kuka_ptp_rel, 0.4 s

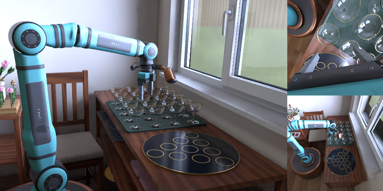R joints -49 -9 110 0 78 57, 387 379 946, 0 0 -100, 13 99 0, 110. Base. Camera 743 -934 1295, -26 93 -25, 96 28 3

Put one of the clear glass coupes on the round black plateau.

PTP_REL {A1 -2.28, A2 -1.81, A3 4.90, A4 -0.24, A5 -2.89, A6 4.14}
